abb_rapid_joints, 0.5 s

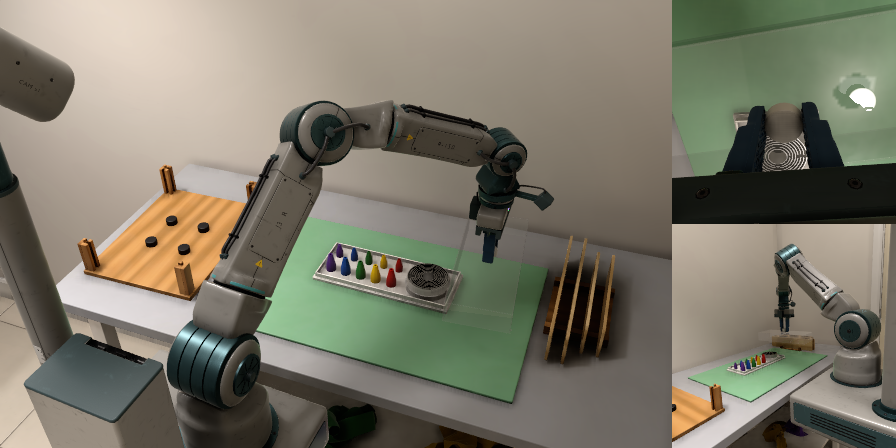R joints 3 45 -43 80 32 67 36, 578 -288 159, 0 0 -100, -100 -6 0, 27. Torso joints 529. Base. Camera -516 -505 1026, 72 36 -59, 42 -90 -4
MoveAbsJ [3.3,45.4,-43.3,79.6,32.0,67.4,36.3], vmax, fine, tool0;
g_MoveTo 26.8;
Set_torso [529.2];
Set_base [0.0,0.0,0.0];

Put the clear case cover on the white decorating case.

MoveAbsJ [-2.5,39.4,-41.5,83.1,26.8,68.0,21.2], vmax, fine, tool0;
g_MoveTo 0.0;
